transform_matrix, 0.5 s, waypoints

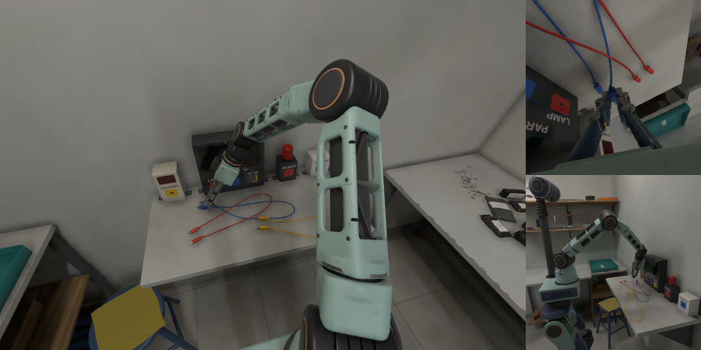R 559 166 82, 0 52 -86, -96 23 14, 12. Base. Camera 1 115 681, 72 -18 -67, -24 -97 0
matrix: -0.272 -0.962 -0.001 0.559 -0.825 0.233 0.515 0.166 -0.495 0.141 -0.857 0.082; gripper: 0.012
base: 0.000 0.000 0.000

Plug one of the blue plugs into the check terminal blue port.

matrix: -0.631 -0.775 -0.034 0.572 -0.512 0.383 0.769 0.115 -0.583 0.503 -0.639 0.120; gripper: 0.000
